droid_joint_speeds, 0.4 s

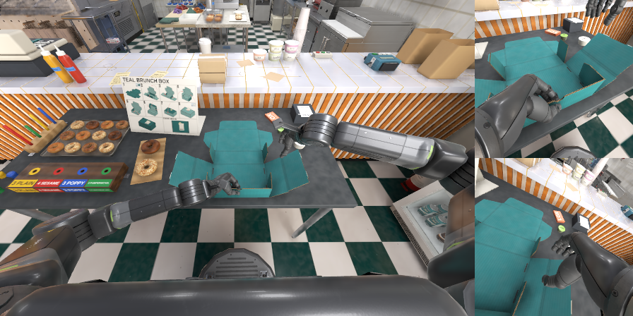R joints 77 54 -87 117 44 -69 85, 482 -187 195, 4 18 -98, 98 -19 1, 60, tips 15 9 124, 21 84 126, 4 84 126, -13 84 122, -27 83 109. L joints 36 38 -73 115 21 -46 85, 366 -8 63, -11 -57 -81, -99 14 3, 0, tips 18 -39 122, 22 -51 124, 4 -50 124, -12 -50 120, -27 -49 109. Torso joints 369. Base. Head -1 51. Camera 66 -2 655, 62 -1 -78, -2 -100 0

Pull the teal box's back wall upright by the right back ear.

[0.14, -0.16, -0.08, -0.56, 0.72, 0.34, -1.68, 0.67, 0.000, 0.023, 0.000, 0.000, -0.020, 0.000, 0.000, -0.020, 0.000, 0.000, -0.018, 0.000, 0.001, -0.014, 0.000, 0.00, 0.00, 0.00, 0.00, 0.00, 0.00, 0.00, 1.00, 0.000, 0.000, 0.000, 0.000, 0.000, 0.000, 0.000, 0.000, 0.000, 0.000, 0.000, 0.000, 0.000, 0.000, 0.000, 0.001, 0.000, 0.000, 0.000, 0.00, 0.00]
